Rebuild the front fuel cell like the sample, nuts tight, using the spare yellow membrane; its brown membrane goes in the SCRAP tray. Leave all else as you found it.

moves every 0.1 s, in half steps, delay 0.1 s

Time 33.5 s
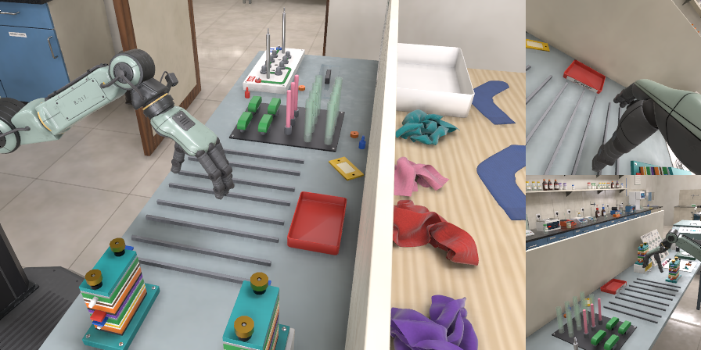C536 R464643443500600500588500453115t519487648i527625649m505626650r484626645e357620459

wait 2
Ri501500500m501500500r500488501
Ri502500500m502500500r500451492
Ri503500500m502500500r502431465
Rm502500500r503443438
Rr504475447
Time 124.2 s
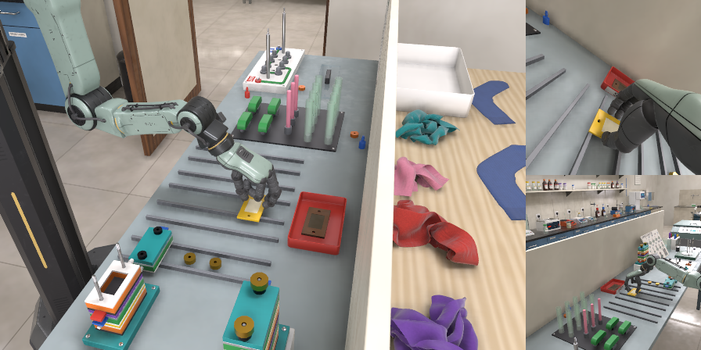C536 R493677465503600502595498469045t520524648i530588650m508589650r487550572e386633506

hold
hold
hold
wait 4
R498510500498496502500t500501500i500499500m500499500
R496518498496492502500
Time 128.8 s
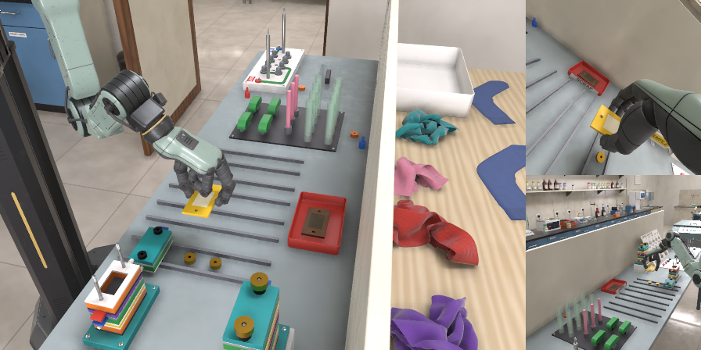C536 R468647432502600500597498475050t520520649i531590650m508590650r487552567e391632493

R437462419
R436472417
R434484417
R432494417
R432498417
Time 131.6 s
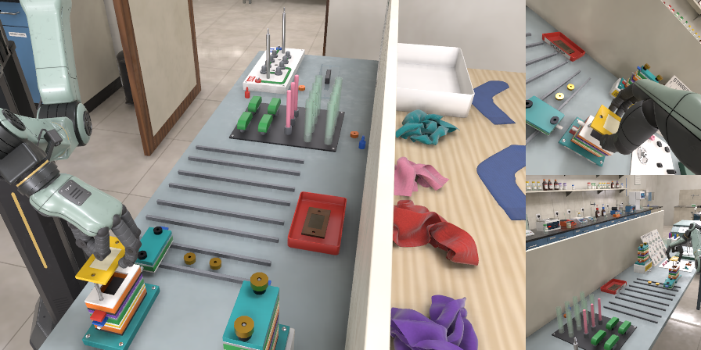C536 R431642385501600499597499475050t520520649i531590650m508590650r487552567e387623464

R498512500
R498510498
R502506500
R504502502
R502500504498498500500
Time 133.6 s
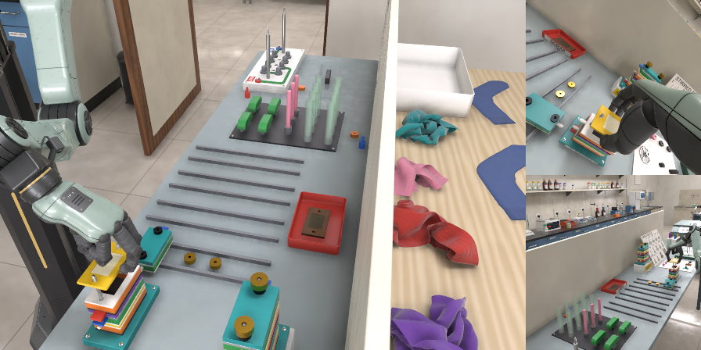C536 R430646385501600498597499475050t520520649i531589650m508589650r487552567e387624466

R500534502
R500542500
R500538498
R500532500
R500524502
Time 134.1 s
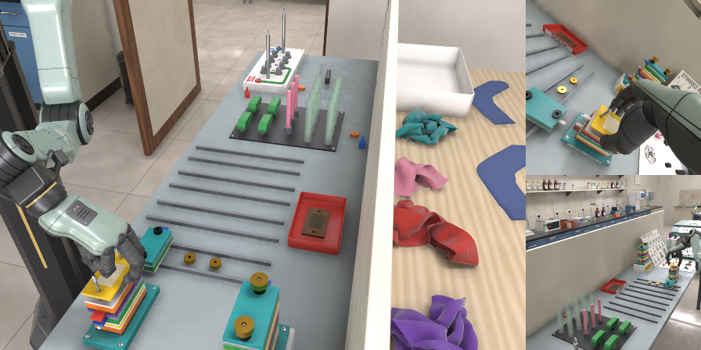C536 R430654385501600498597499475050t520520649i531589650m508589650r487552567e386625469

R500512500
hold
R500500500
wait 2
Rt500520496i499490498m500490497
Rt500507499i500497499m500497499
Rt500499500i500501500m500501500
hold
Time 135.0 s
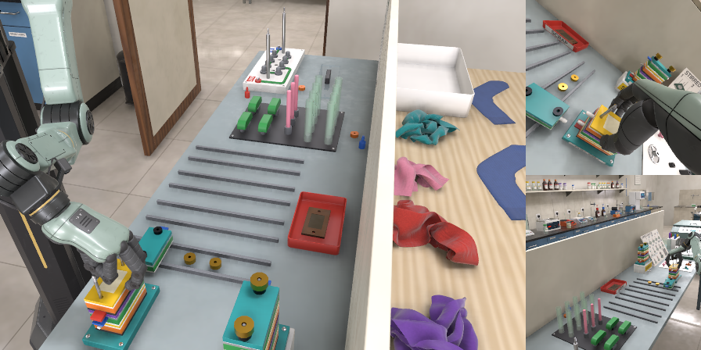C536 R431657385501600498597499475051t520520649i531590650m508590650r487552567e386626470

Ri500501500m500501500
Rt501500500i500501500
Rt500498500i500503500m500503500
Rt500494500i500507500m500507500r500498503
Rr500497507
Rt500498500r500497508
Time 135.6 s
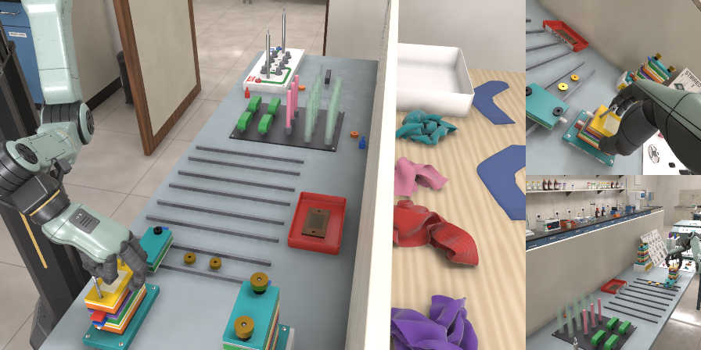C536 R431657385501600498597499475063t520514649i531596650m508596650r487551569e386626470

Ri500501500m500501500r500499507
Rr500500505
Rr500500504
hold
hold
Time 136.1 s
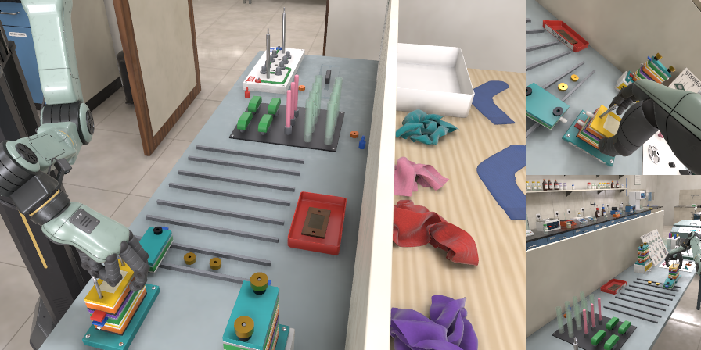C536 R431657385501600498597499475066t520513649i531598650m508598650r487549579e386626470

R500454500
R500412500
R500406504t499500500
R503424514
R511454543502500500500
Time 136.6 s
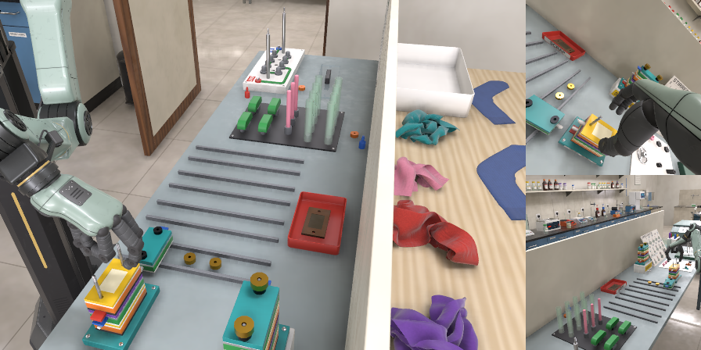C536 R430641386501600497597499475066t520513649i531598650m508598650r487548580e387624465

R519482574
R525500596
R525510602502500500500
R521534598
R514560585504498500500
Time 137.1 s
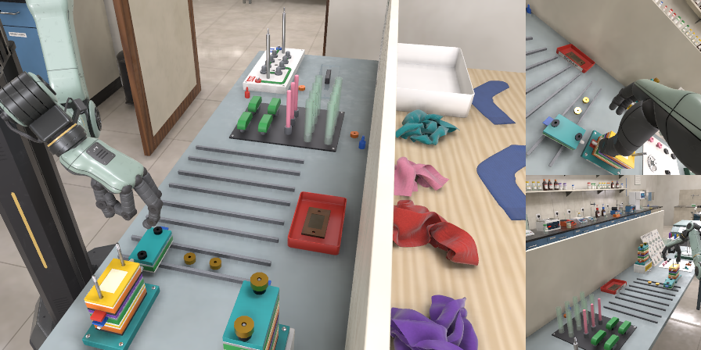C536 R436638408500600498597499474066t519513649i531598650m508598650r487548580e387629478

R505580567
R500588550
R498578534
R499556520
R499538510
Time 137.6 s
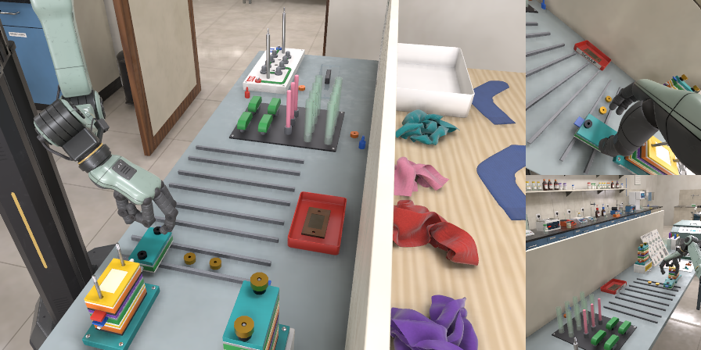C536 R437659423500600500597500475066t519513649i531598650m508598650r487548580e382633501

R500526506
R500516504
R500506502
R500502500
hold
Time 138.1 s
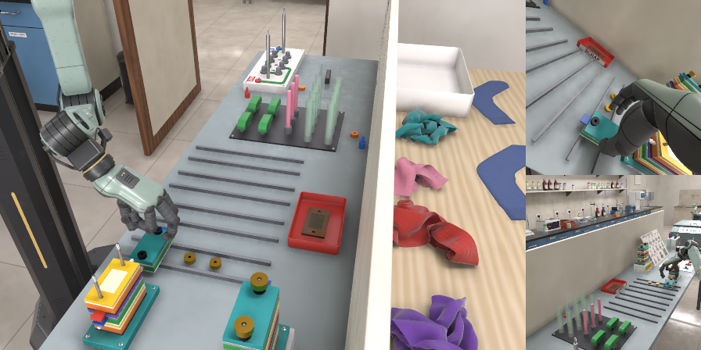C536 R437664424500600500597500475066t519513649i531598650m508598650r487548580e381634505

hold
hold
R500520500
R500540500
R498548502500500498500
R498546502
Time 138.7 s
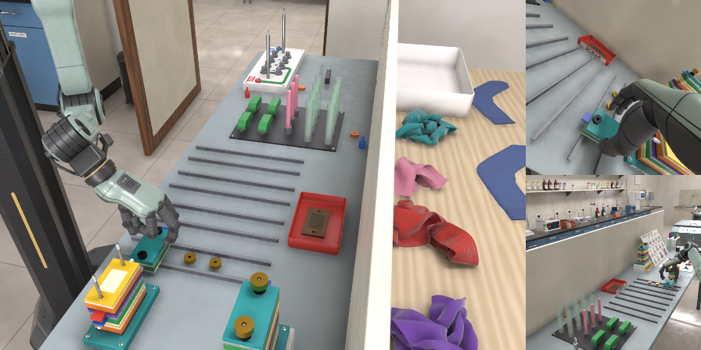C536 R437667424500600500597500475066t519513649i531598650m508598650r487548580e381634506

R500544502
R500538500
R500526500
R500512500
R500504500
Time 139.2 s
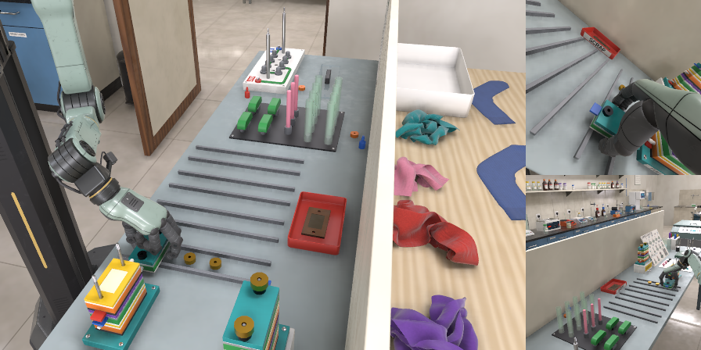C536 R437679424501600500597499475066t519513649i531598650m508598650r487548580e380634508

hold
R500500500
hold
Rt500502500i500498500m500498500
Rt500505500i500495500m500495500
Ri500495500m500495500
Rt500504500i500495500m500495500
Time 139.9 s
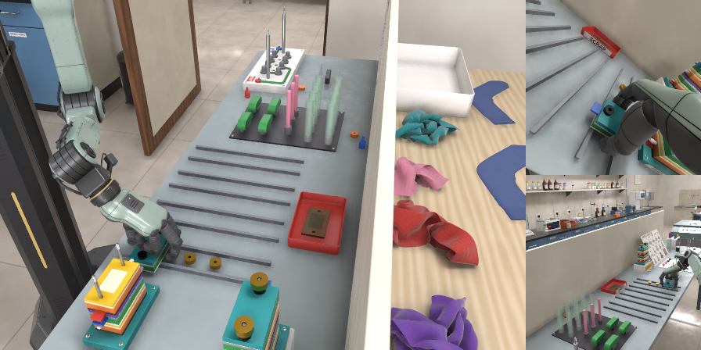C536 R437680424501600500597499475060t519516649i531595650m508595650r487548580e380634508

Rt500504500i500495500m500495500
Rt500504500i500495500m500495500
Rt500500499i500499500m500499500
Rt501510498i499496499m500496498r500500498
Rt502520497i499492498m499491497r500500496
Rt502526496i499488498m499488497
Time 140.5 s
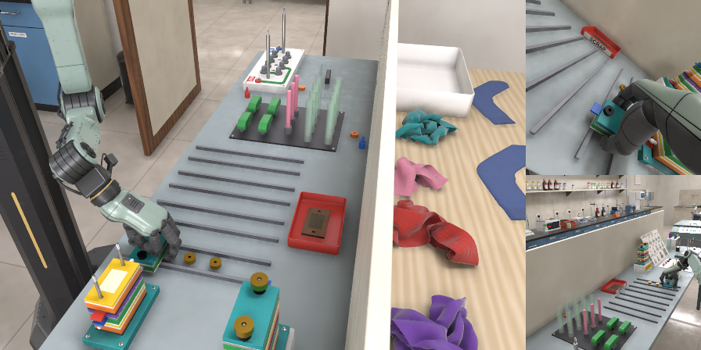C536 R437680424501600500597499475052t519520648i531591650m508591650r487549578e380634508

R500498500r500500496
R500490500496500500500t502525495i499486498m500487497r500500497
R500480502492500501500r500500497
R500470502r500501497
R500464502
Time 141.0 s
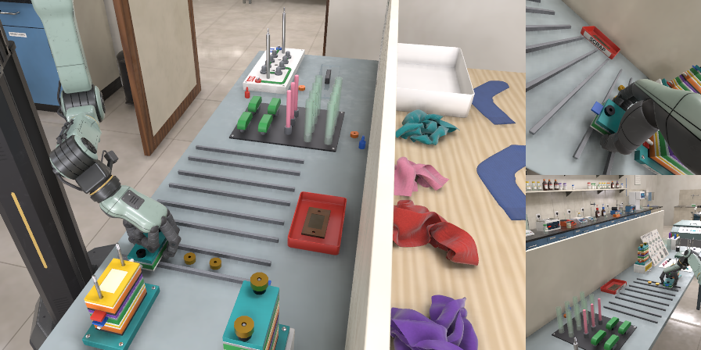C536 R437678424501600497597499475050t520521649i531590650m508590650r487549573e379634509

R500470498t501525495r500501497
R500482500
Rr500501497
R500496500
hold
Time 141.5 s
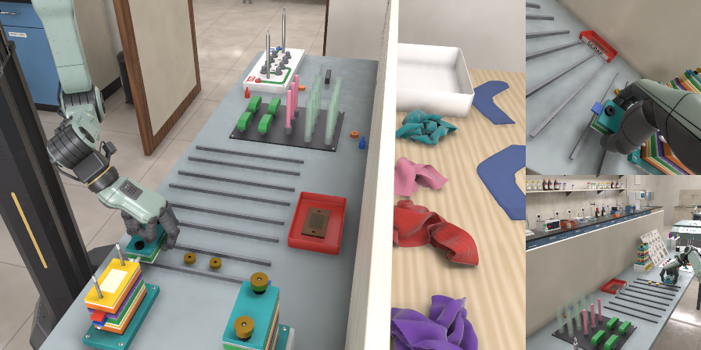C536 R437673424500600496597499475050t519521649i531590650m508590650r487550568e380634509

R500498500498500500500r499501499
hold
hold
R500480500
R500458498
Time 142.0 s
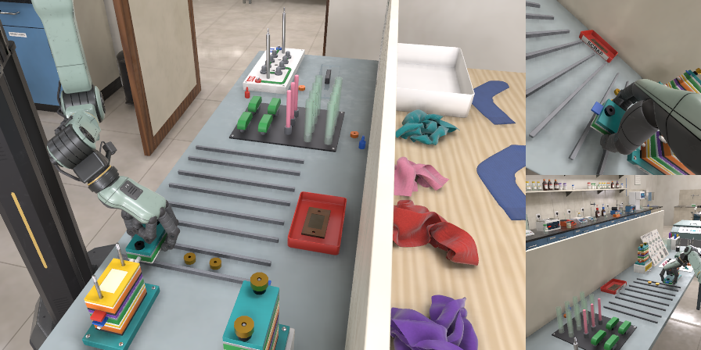C536 R437673424500600496597498475050t519521649i531590650m508590650r486552567e380634509

R502434494
R505418488
R507406484
R507404480
R502406468
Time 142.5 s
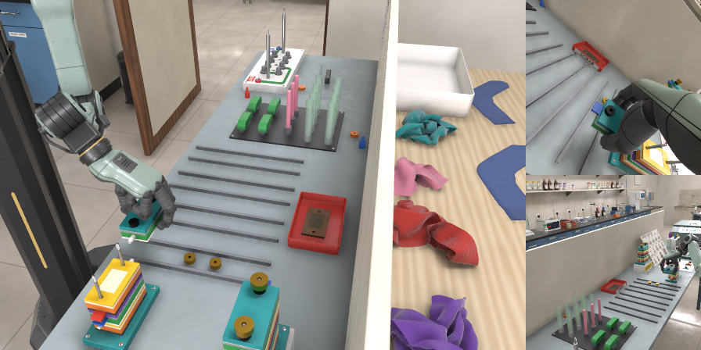C536 R438652422501600495597498475050t519521649i531590650m508590650r486552567e382633501

R497418454
R489444431
R480472412500502502500
R477488404
R477496406
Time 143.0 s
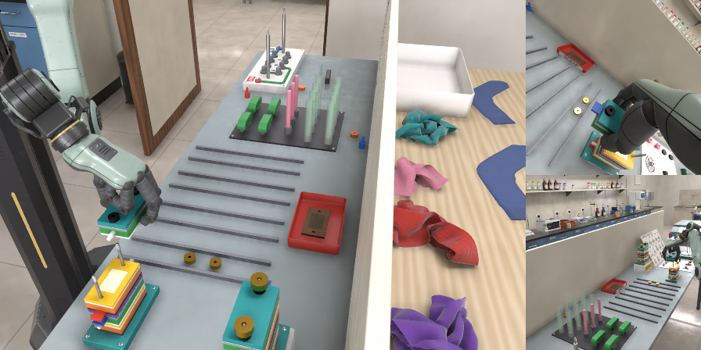C536 R435637404500600496597499475050t519521649i531590650m508590650r486552567e387629480

R478500418
R483502435
R489508459
R493514479
R499514492
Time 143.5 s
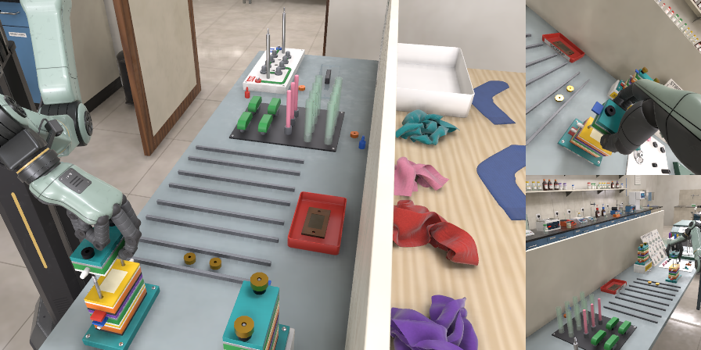C536 R431639386500600496597499475050t519521649i531590650m508590650r486552567e387623465

R500508498
hold
hold
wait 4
R498500500
R498502502
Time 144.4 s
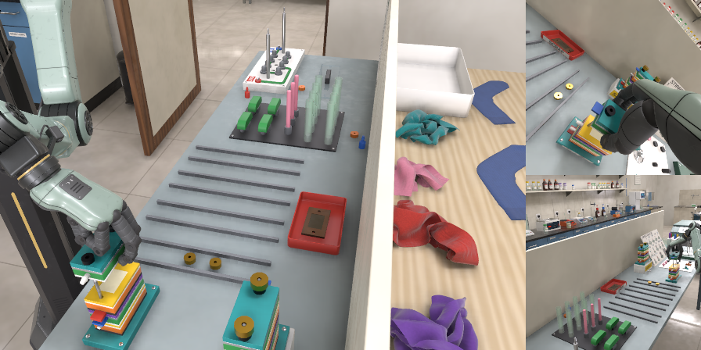C536 R431640385500600495597499475050t519521649i531590650m508590650r486552567e387624465

R500504502
R500504502
R500504502500500502500
R500504500
hold
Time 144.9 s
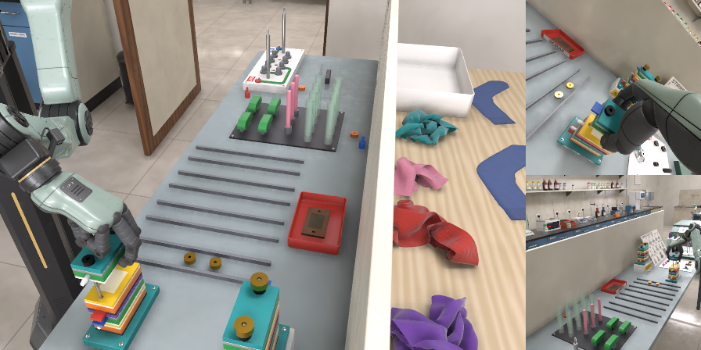C536 R430642385499600495597500475050t519521649i531590650m508590650r486552567e387624466

hold
hold
R500502502
R500508502
R500510500
R500508498
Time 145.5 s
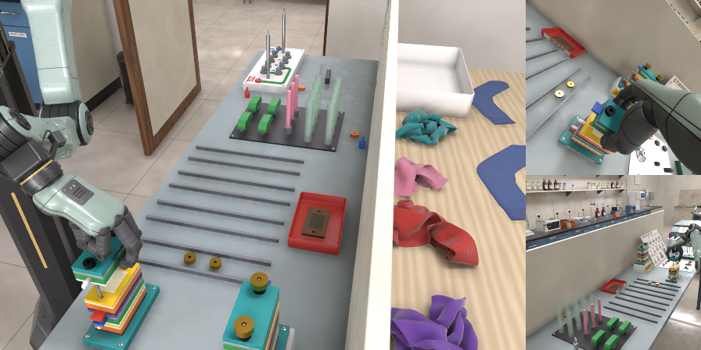C536 R430644385499600495597500475050t519521649i531590650m508590650r486552567e387624467

R502504498
R504500502
R502498504498498500500
R498498506
R496498502500500500500
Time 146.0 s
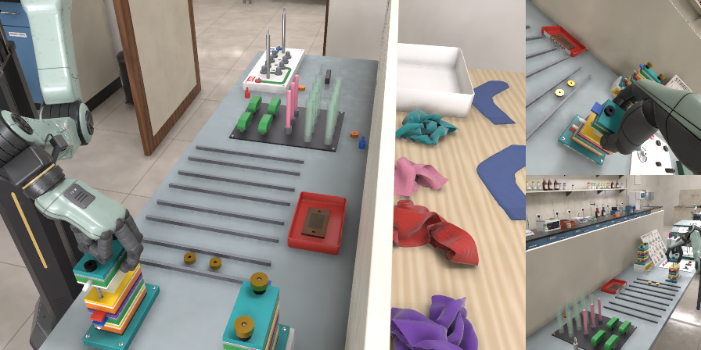C536 R431645385499600495597500475050t519521649i531590650m508590650r486552567e387625467

R496498498500502500500
R498498496500502500500
R502498496
R504498500
R504498504500498500500
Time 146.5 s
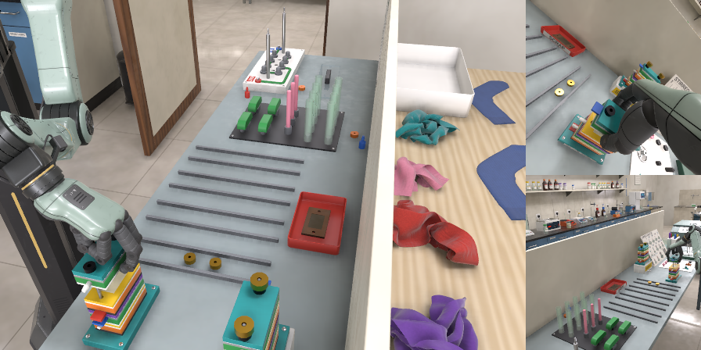C536 R430645385499600495597500474050t519521649i531590650m508590650r486552567e387625467

R500498504
R498498502
R498500500
hold
hold
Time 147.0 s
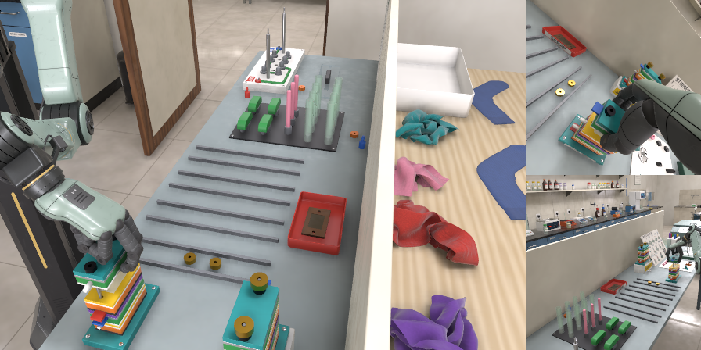C536 R430646385499600495597500475050t519521649i531590650m508590650r486552567e387625468

hold
hold
R500496498500502500500
hold
R502498500
R504500502498498500500
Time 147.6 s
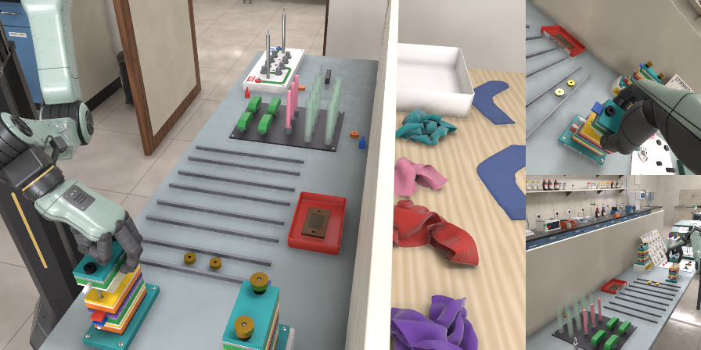C536 R430646385499600495597500474050t520521649i531590650m508590650r486552567e387625467

R502500504
R498498504500498500500
R496498502500500500500
R496498498500502500500
R498498496
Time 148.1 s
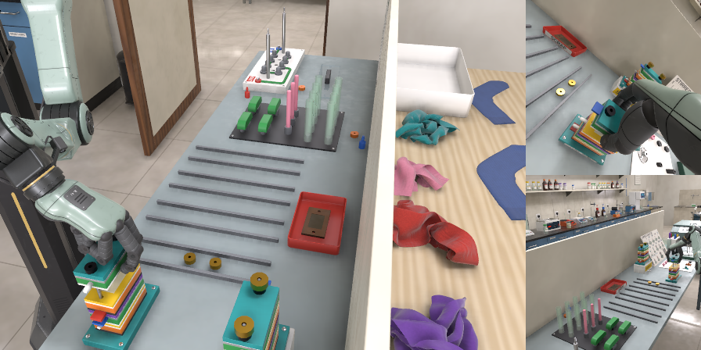C536 R430646385499600495597500475050t519521649i531590650m508590650r486552567e387625468

R502498496
R504500500
R504500504500498500500
R500500504
R498500502
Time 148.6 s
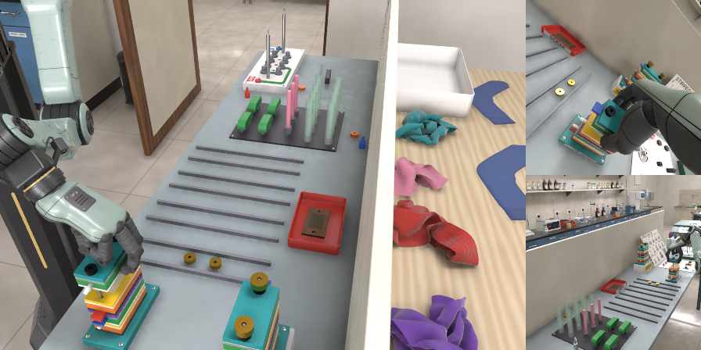C536 R431647385499600495597500475050t519521649i531589650m508590650r486552567e387625468

R498502500
R500504500
R500506500
R500506500
R500504500
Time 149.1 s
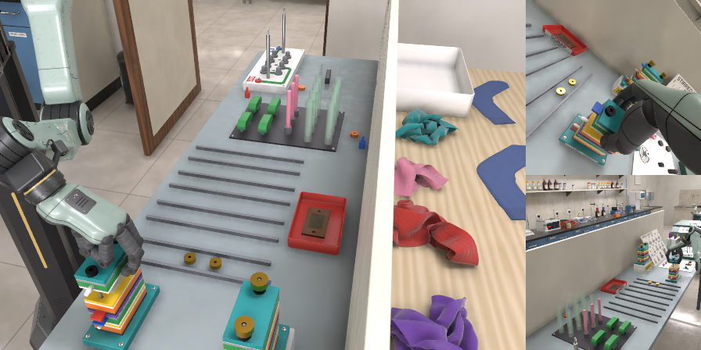C536 R430648385499600495597500475050t519521649i531590650m508590650r486552567e387625468

hold
hold
R500498502
hold
R500498500
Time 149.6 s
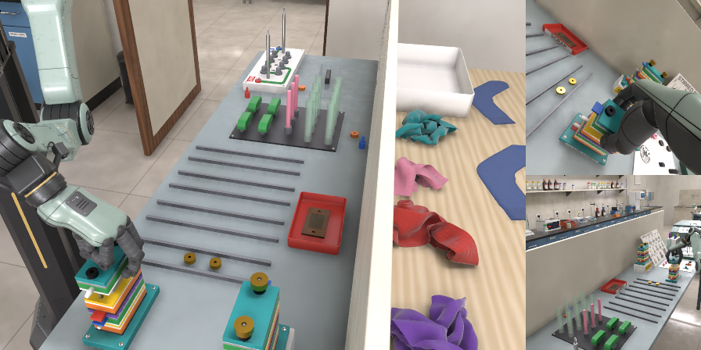C536 R430649385499600495597500475050t520521649i531590650m508590650r486552567e387625469

hold
R500498500500502500500
R500500498
R502500500
R504498502498498500500
R502498504
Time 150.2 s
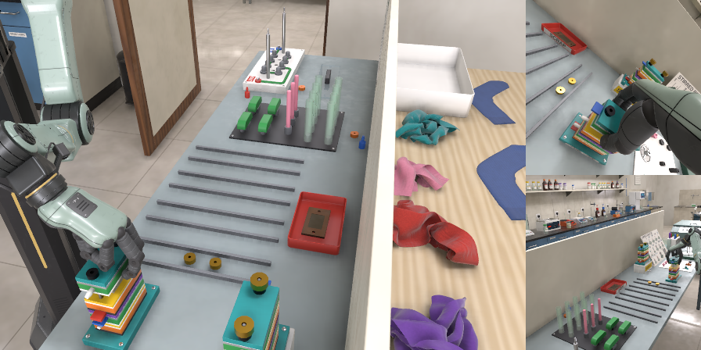C536 R430649385499600496597500474050t520521649i531589650m508590650r486552567e387625469

R498500504
R496500502
R496500498500502500500
R498498496
R502498496
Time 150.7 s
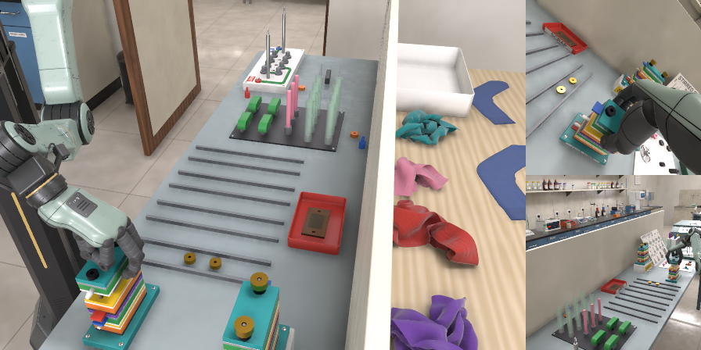C536 R430650385499600495597499475050t519521649i531590650m508590650r486552567e386625469

R504498500
R504498504500498500500
R500500504
R496500502
R496498500
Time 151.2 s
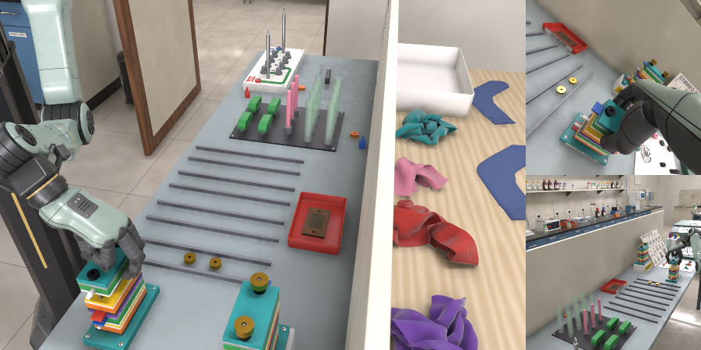C536 R430650385499600495597500475050t519521649i531589650m508590650r486552567e386625469

R498498496500502500500
R500498496
R504500500
R504500502498498500500
R500500504
